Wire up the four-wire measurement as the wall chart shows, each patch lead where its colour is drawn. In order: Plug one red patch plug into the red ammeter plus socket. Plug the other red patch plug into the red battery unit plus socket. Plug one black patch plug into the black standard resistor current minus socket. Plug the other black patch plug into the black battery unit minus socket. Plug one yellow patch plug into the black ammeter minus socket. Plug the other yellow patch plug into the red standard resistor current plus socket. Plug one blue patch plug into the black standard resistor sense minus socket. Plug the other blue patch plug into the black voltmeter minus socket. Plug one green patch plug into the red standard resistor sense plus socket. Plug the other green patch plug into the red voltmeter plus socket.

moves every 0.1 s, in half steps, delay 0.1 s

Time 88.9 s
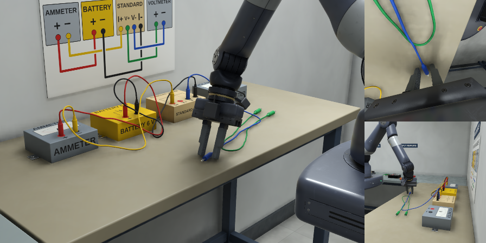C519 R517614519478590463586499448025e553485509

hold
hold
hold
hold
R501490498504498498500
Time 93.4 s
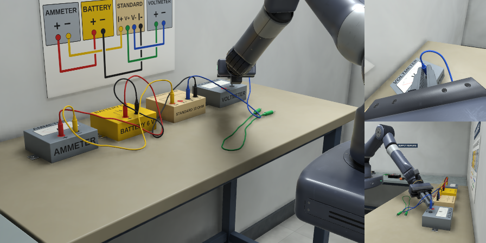C519 R542594638499543590600500501010e564507531

R501508498
hold
hold
R503510499
R503518499
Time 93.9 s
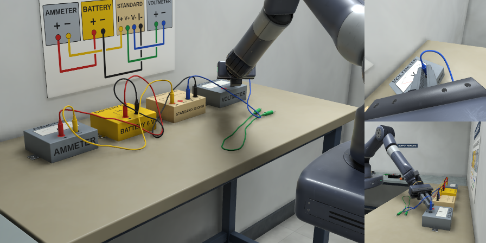C519 R542596638499543590600500501010e564508531

R501524498
R501524498
R503528499
R502532501
R502532501
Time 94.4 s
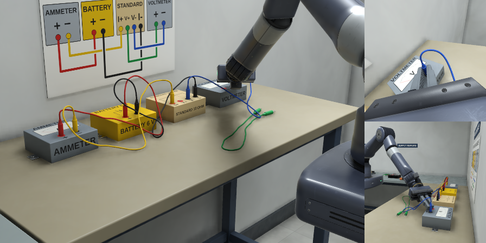C519 R542598637499541591600500501010e563510532

R502522501
R503512499
R503504499
R503500499
hold
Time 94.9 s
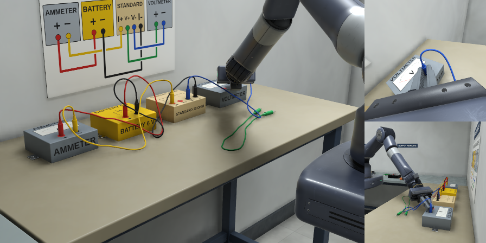C519 R542599638499542591600500501010e563510532

hold
R501500498497500501512
hold
hold
hold
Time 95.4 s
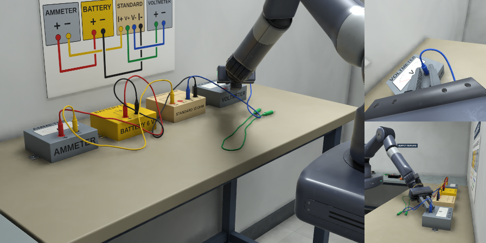C519 R542599638499544590600500501022e563510532

R502492487500502500500
R502482465497508501500
R501472451488512499500
R503464449478512500500
R503460449470514502500
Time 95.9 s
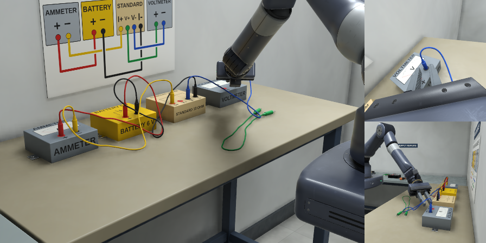C519 R542595630505549587600500495022e562504529

R502462453469514503500
R501468462468514505500
R503472466468514505500
R503472466467518507500
R508474467463530509500
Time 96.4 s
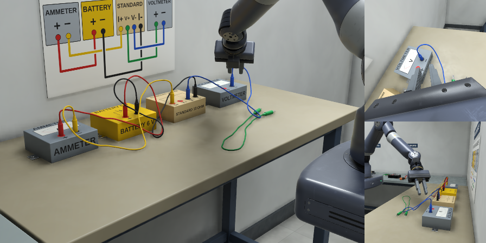C519 R542586619513572568598500481022e563490520

R509478468461540512500
R511484469464550515500
R516490472470558516500
R518492476475562517500
R520494480478564519500
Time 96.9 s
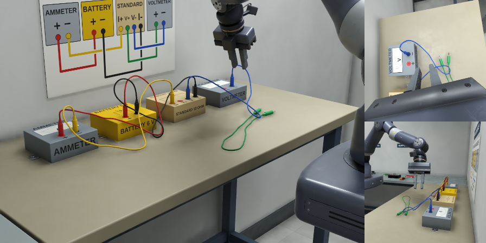C519 R545581612524591533580501440022e563492521

R519498482481568521500
R520500484486570522500
R519500486488572521500
R519500486491576521500
R516500487497578519500
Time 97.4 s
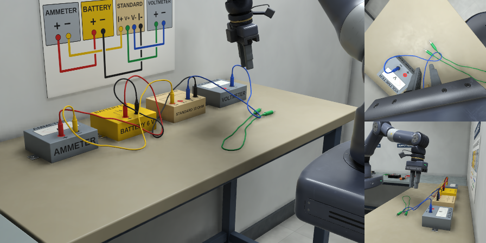C519 R550581608517598504526500403022e567499528

R512502489500578519500
R510502492502578518500
R509502494505580515500
R509502494507582512500
R505502496506582509500
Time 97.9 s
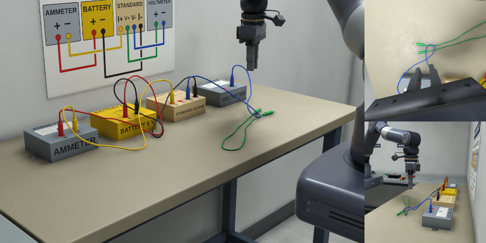C519 R553581606501600499452500412022e573497529

R503502499506584509500
R503504499507584507500
R503508499509584504500
R503510499511584502500
R502514497512582503500
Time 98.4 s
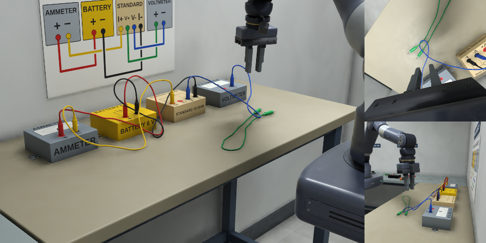C519 R553583606498600508404501473022e575492526

R504520493516578501500
R505530489524574497500
R505538484526564493500
R508544481527550492500
R507542483527536489500
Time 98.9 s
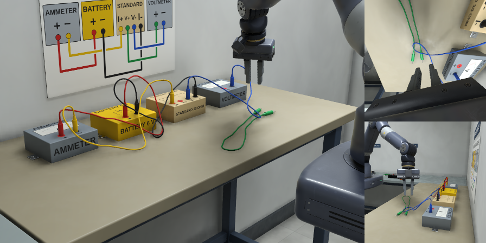C519 R555592603512596525408501539022e572488522

R503532485521524490500
R502520489514514493500
R503508495507506497500
R502502497
hold
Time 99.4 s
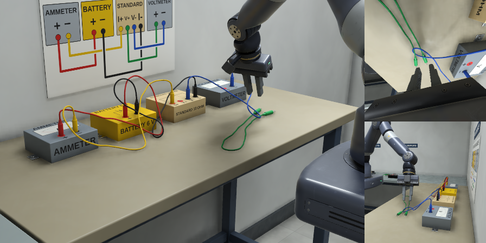C519 R555598601523591535415500553022e567489521

hold
R514506500500512500504
R529518500500524500500
R540530500500534500500
R547538502500540500500
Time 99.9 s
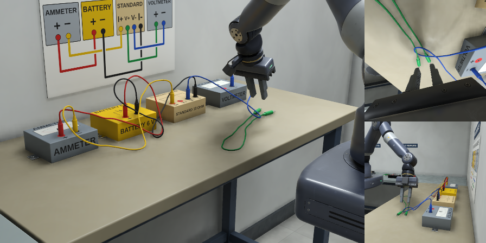C519 R559601601527591532423500563026e567491522

R537544503500530500500
R522544500500516500500
R508534498500508500500
R502526497
R501516498
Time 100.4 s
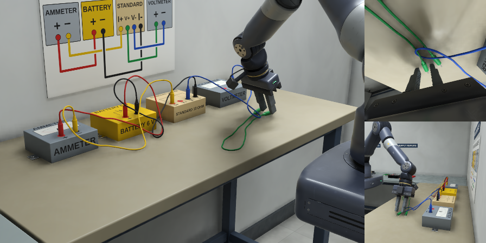C519 R566612601533591526437501578026e568499528

R501508498
R500502500
hold
hold
R501502498500500500474
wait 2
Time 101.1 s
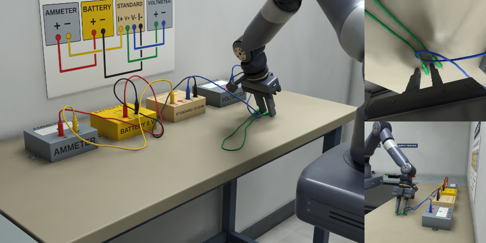C519 R566614601533591526437501578026e567501529

hold
hold
hold
R501490498499502502500
R501466498496506507500
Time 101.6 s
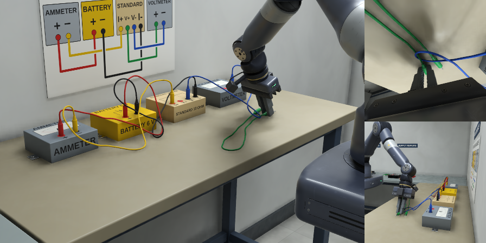C519 R566614601533591526437501578010e567501529

R494438498490512515500
R483416493481522526500
R472412488477528535500
R462420485477530542500
R456436483479530543500
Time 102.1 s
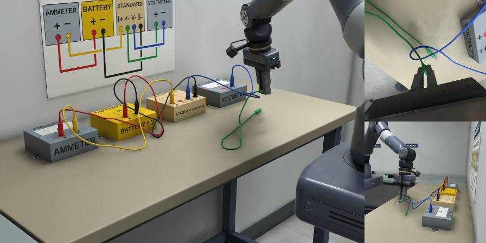C519 R561596600515599508452500588010e573493526

R453444481480532544500
R449454476482532546500
R445462471486532546500
R442472469491534547500
R440478468494534546500
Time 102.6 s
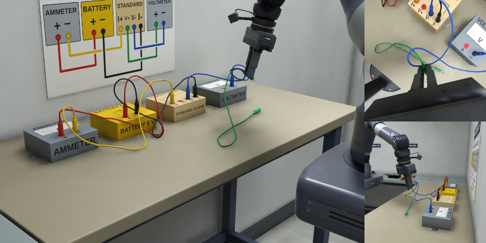C519 R547583594473596494481500598010e579488524

R438482464495534547500
R436486463498534547500
R434490461501534546500
R435492464505534544500
R435494471507534543500
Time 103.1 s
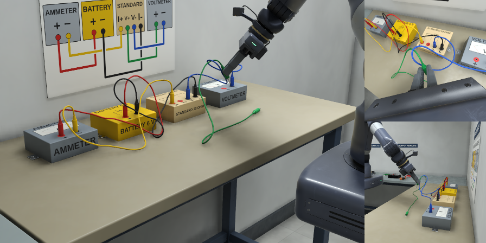C519 R529579584435575508513501599010e581480517

R436496477511534541500
R441500487512532537500
R447504501511530531500
R456510512510526525500
R466510516508520517500
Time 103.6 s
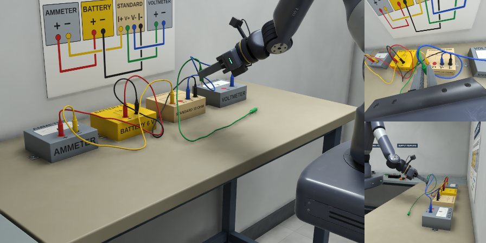C519 R513580581421549536542501591010e575479515

R480506513505514511500
R491500506
hold
hold
hold
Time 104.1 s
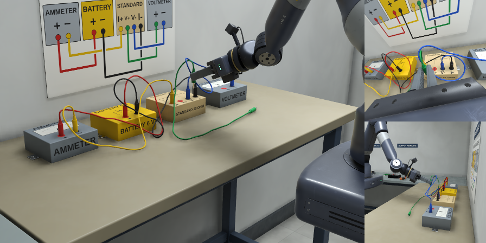C519 R509581583421543544549501587010e571483517

hold
R498496499
hold
hold
hold
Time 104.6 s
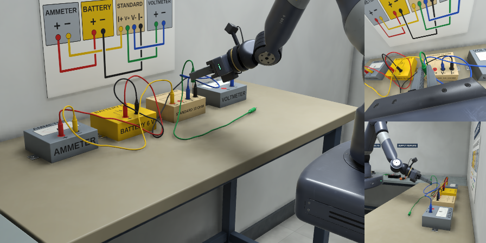C519 R509581584421543544549501587010e571483517

hold
hold
hold
R496514507
R488528514502500501500
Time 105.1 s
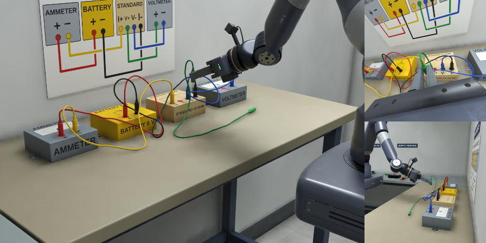C519 R509581584421543544549501587010e571483517

R482534524
R477532531
R476526532
R477520531
R480516527
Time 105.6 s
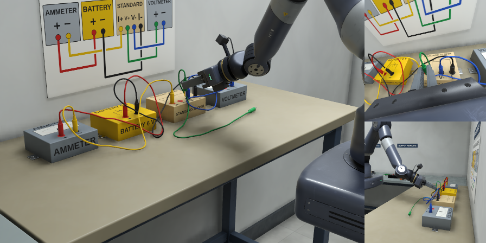C519 R503590591421542544549501587010e567492523

R484512521
R493508510
R499506502
R500508500
R501508498
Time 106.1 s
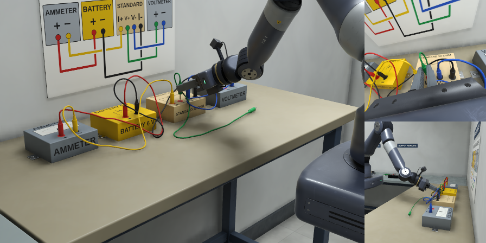C519 R500593595421542544549501587010e564497526

R501508498
R501508498
R501506498
hold
hold
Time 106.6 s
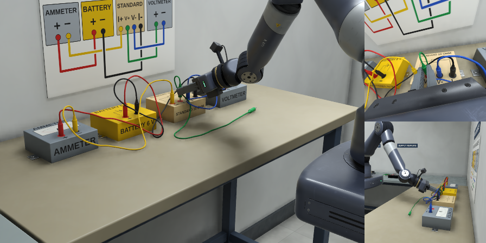C519 R500595595421542544549501587010e564499527

R500510500
R500518500
R500522500
R500524500
R500528500
R500530500
